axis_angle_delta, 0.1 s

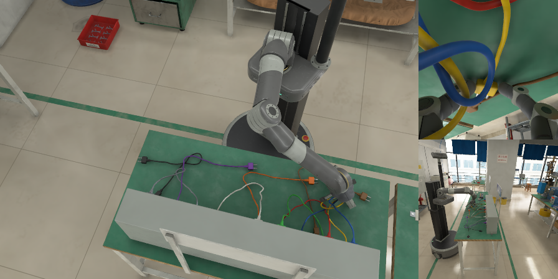R 265 557 805, -34 18 -92, -47 -88 0, 34, tips 0 -32 176, 30 124 158, 0 26 178, -30 124 157. Base. Camera 1091 554 2471, -35 -35 -87, -64 77 -5

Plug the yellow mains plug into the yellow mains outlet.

position: 0.0 -0.1 -0.1; rotation: -0.88 0.47 0.06 0.3; gripper: 1.5; thumb: 0.0 3.4 -1.5; index: 0.0 -0.6 0.5; middle: 0.0 -4.8 -2.6; ring: 0.0 -0.7 0.6
base: 0.0 0.0 0.0
